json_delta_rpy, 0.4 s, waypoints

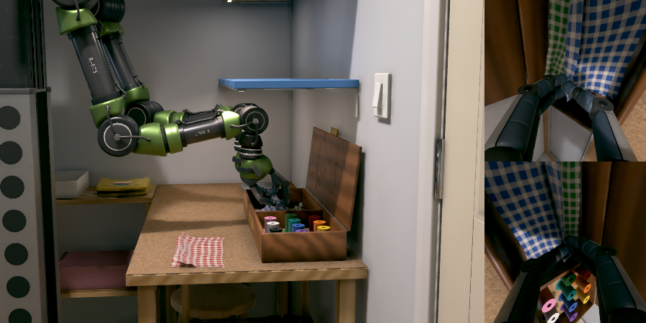R 594 -197 74, 58 0 -81, 81 0 58, 0, tips 0 -1 145, 12 8 146, -12 11 145. L 594 -11 73, 58 0 -81, -81 0 -58, 0, tips 0 6 146, 12 -6 147, -12 -5 147. Base. Camera 364 -1769 410, 8 99 -14, 100 -8 -1

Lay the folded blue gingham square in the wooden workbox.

{"right": {"position": {"x": 26.4, "y": -0.7, "z": -26.7}, "rotation": {"roll": -0.2, "pitch": 7.3, "yaw": 0.0}, "thumb": {"thumb_x": 0.0, "thumb_y": 24.6, "thumb_z": -16.6}, "index": {"index_x": 0.0, "index_y": -21.2, "index_z": -10.3}, "middle": {"middle_x": 0.0, "middle_y": -17.4, "middle_z": -8.1}}, "left": {"position": {"x": 25.5, "y": 0.4, "z": -25.3}, "rotation": {"roll": -0.2, "pitch": 7.3, "yaw": 0.0}, "thumb": {"thumb_x": 0.0, "thumb_y": -28.4, "thumb_z": -17.7}, "index": {"index_x": 0.0, "index_y": 21.8, "index_z": -11.6}, "middle": {"middle_x": 0.0, "middle_y": 21.3, "middle_z": -10.8}}, "base": {"forward": 0.0, "left": 0.2, "turn_left": 0.0}}
